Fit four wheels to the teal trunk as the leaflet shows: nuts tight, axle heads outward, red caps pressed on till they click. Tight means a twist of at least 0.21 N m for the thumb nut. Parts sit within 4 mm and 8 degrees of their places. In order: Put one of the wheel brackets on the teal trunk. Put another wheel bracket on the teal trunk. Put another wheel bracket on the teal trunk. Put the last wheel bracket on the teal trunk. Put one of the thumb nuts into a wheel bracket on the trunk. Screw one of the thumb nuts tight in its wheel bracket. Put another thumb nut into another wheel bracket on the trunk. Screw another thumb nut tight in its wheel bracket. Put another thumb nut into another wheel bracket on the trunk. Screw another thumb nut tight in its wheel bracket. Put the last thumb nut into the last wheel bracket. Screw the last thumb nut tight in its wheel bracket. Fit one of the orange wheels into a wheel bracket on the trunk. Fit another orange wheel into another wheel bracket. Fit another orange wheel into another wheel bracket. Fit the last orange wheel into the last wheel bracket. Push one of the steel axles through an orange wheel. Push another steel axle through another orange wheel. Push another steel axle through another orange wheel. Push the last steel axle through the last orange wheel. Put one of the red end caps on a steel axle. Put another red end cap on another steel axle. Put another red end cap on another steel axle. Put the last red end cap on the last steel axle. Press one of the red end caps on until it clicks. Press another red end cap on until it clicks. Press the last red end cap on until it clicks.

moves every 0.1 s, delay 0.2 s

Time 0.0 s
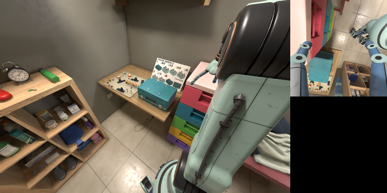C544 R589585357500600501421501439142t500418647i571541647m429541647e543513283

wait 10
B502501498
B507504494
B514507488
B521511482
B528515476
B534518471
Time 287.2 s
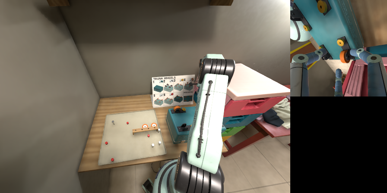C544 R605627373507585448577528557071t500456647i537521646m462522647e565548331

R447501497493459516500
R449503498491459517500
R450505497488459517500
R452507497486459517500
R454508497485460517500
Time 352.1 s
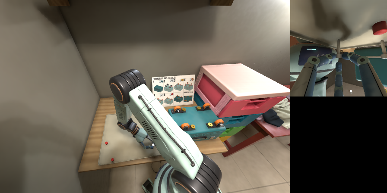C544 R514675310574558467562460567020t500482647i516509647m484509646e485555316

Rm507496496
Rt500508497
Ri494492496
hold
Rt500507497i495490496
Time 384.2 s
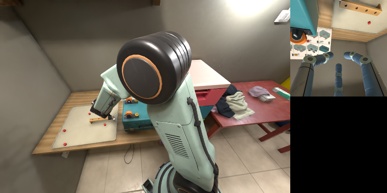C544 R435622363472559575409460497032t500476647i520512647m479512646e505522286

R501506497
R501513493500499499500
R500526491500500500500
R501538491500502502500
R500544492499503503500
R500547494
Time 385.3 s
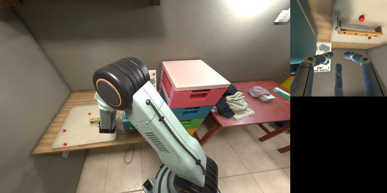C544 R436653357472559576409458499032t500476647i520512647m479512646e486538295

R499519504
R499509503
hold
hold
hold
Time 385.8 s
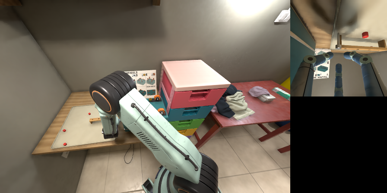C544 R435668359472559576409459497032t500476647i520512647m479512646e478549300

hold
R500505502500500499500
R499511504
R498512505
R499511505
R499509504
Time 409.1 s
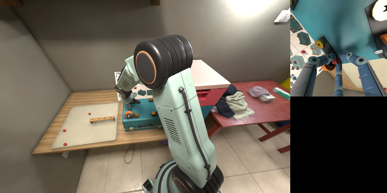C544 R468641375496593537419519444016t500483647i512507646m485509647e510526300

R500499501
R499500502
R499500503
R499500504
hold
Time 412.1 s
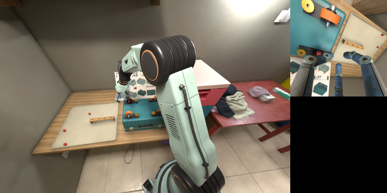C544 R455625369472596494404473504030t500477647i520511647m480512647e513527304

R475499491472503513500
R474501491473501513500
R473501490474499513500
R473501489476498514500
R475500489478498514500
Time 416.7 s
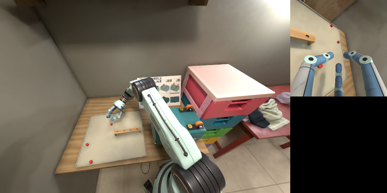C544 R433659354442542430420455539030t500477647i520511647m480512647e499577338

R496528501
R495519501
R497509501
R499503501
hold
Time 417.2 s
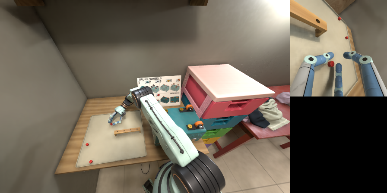C544 R431678354443542430420455539030t500477647i520511647m480512647e497593341

R500500500
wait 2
R496506503
R492512505500500501500
R493515503
R497513501
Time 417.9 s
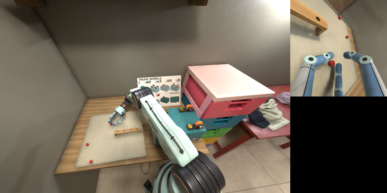C544 R430679355442543430420455539030t500477647i520511647m480512647e497595341

R499507500
hold
hold
Rt500511500i491495500m508494500
Rt500504499i496498499m503497499
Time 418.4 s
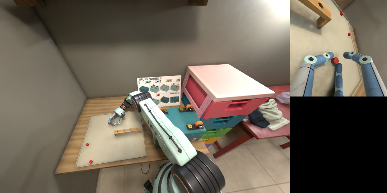C544 R428684356442542430420454539029t500477647i520511647m481512646e496602341

Rt500507497i491495496m508494496
Rt500506496i491495495m509494495
Rt500506498i494497497m506496497
Rm504496499
Rt500502499i502501501m499496500
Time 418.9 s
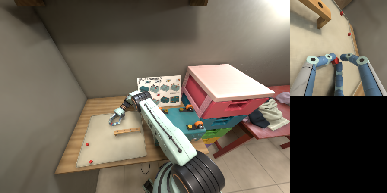C544 R428684356442542430420454539013t500483645i510506643m488509645e496602341

Rt500502499i503501502
Rm500495499
R500495500i502501501m501496499
R500486500t500502500
R504475499498501495500m502497499
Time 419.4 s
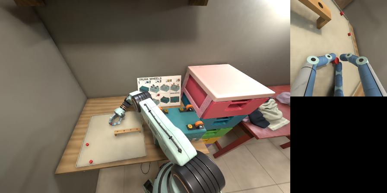C544 R428684356442542430420454539015t500483646i511506644m486509646e496602341

R510466498495504488500
R518460496493508480500
R525459495491510474500
R531460494491512471500
R535463493491514468500t500504499i499500500m503496499
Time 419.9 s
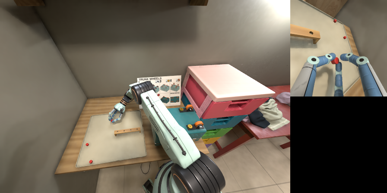C544 R433669355445548432417471547016t500483646i512507644m485509646e498583339

R538466491491516466500t500504498m504496498
R540469491492518466500i498499499m505496498
R542473491493519467500t500504498
R544475491494520466500m504495498
R545478491495521467500
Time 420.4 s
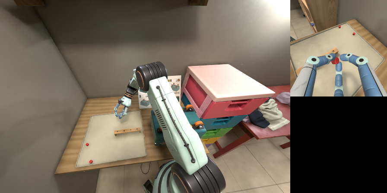C544 R455649351460568438439532573015t500483646i511506644m486509646e506554330

R546480491497523467500
R547483490498524468500
R547484490499524469500
R547486490501524470500
R547489490502524472500
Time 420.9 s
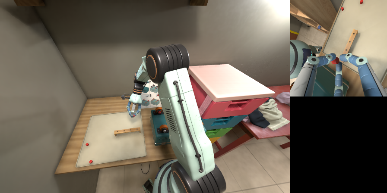C544 R481638346480582447504555583014t500483646i510506644m486509646e516534317

R548491490503524473500
R549492491504524475500
R549495490504522478500
R549498490503518483500
R546504491502513489500
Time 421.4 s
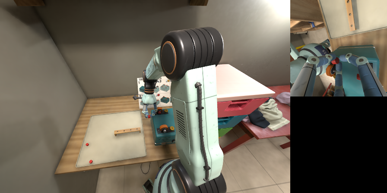C544 R508633340499590456564534569014t500483646i510506644m486509646e524523303

R539513493501509493500
R526518496500505496500
R512519498500502498500
R503515500t500503499i500500501m502494498
R500507500i501501501m502495498
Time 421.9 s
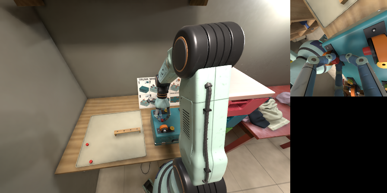C544 R528638337504591458580522555014t500483646i510506644m486509646e530520301

hold
hold
Rt500503499
Rt500502499
Ri501500501m502497499
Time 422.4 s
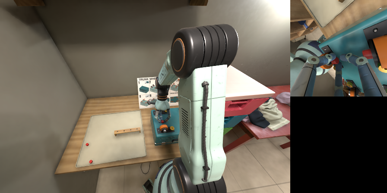C544 R528641337505591458580521555015t500483646i511506645m485509646e530522303

Ri501501501m501497499
Rt500502500
Ri501501500m501498499
hold
hold
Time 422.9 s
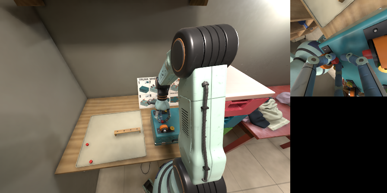C544 R528641337505591458580521556016t500482647i512507645m485509646e530522303

R500501499
R500502498499501499500
R501503496
R501503496499500499500i501500501
R501502496499500499500
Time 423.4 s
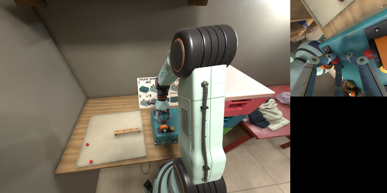C544 R528641336505590457581521555017t500482647i513508645m485509646e530522303

R500501496499500500500m501498500
R500501497
R501500498
hold
hold
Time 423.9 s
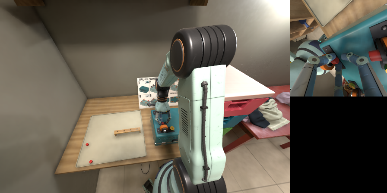C544 R529642334506590456581521555018t500483647i514508646m484509647e530522303

hold
R499499499
R499500499
hold
R500501500t500501499m503499499
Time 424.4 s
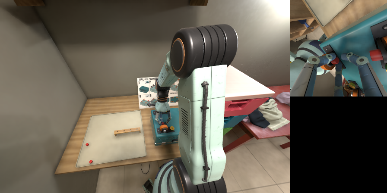C544 R529642333506590456581521555018t500483647i514508646m484509647e530522303

R500501500
hold
R501500499
hold
hold
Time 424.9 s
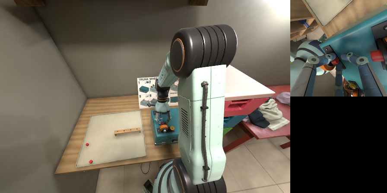C544 R529642333506590456581522555018t500482647i514508646m485510647e530522303

R501499499
R500499497m501497499
R500500496
R500500497
R500500498m501498499
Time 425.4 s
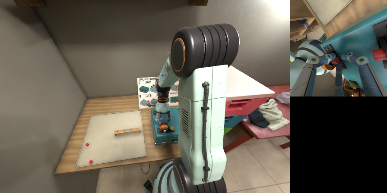C544 R529642333506590456581521554018t500482647i514508646m485510647e530521302

hold
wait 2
Rt500501500m500499500
Rt500499500i501501500m499501500
Rt500496500i503502500m497502500
Rt500495500i505503500m495503500
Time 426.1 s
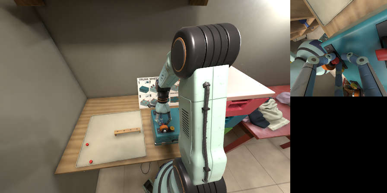C544 R529642332506590456581521555018t500482647i514508646m485509647e530521302

Ri505503500m496502500
hold
hold
R500499500
R500491503
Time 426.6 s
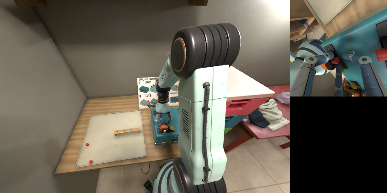C544 R529642332506590456581521555029t500477647i519511646m481512647e530521302

R498481505500499501500
R491477502497491504500
R482479497494482509500
R471484492491472515500
R462490488488465520500
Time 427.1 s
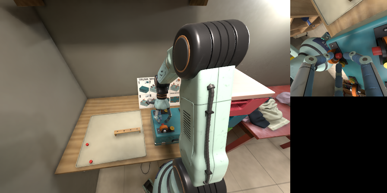C544 R526634332506589454574527562029t500477647i519511646m480512647e530519299

R457495485487462524500
R454499484487463526500
R453503483487464527500
R451506482486465529500
R450509481486467530500
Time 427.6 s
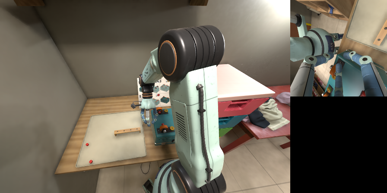C544 R504630324507580440505560580030t500477647i519511646m480512647e523522301

R450512481487469530500
R451514482488472529500
R451516482488474529500
R452519481488476529500
R452521481488478528500
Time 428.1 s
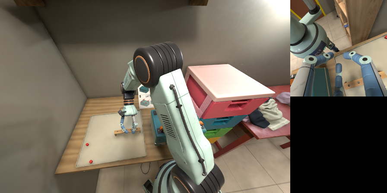C544 R479634315509569428436559549030t500477647i519511646m480512647e508531308

R452523482489480528500
R454524482490483526500
R456526482491485525500
R456529483491486525500
R456531484492487524500
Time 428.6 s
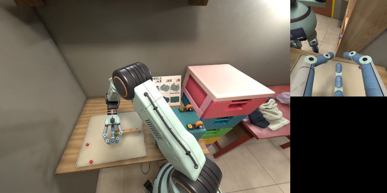C544 R453645304510556418402522504030t500477647i519511646m480512647e490547313

R458532484493488522500
R459534484493490521500
R461535484493491520500
R464535485495493518500
R469533488496495515500
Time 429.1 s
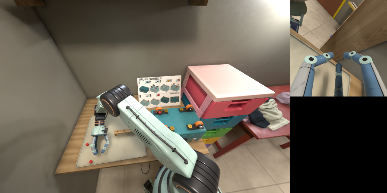C544 R428663294510546412407474476030t500477647i519511646m480512647e473571314

R478528491497497510500
R486522494499499505500
R493512498
hold
hold
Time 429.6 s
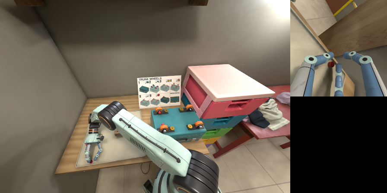C544 R415677288510542410416455470030t500477647i519511646m480512647e465593311

hold
hold
R495506499
R490513499
R492515498
